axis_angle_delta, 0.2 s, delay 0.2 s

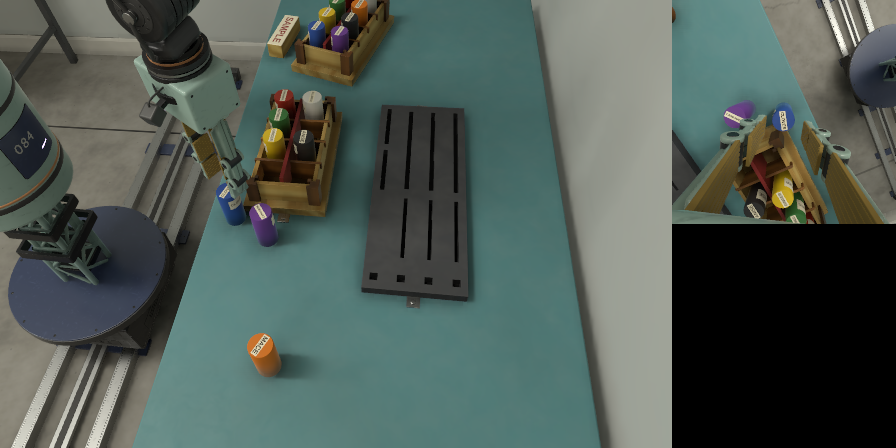R 651 -137 105, 1 2 -100, -84 55 0, 59. Camera 968 -684 775, -13 56 -82, 99 14 -5

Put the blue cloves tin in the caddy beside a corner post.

position: -0.2 -0.6 -0.1; rotation: -0.78 0.48 0.41 1.2; gripper: 5.9
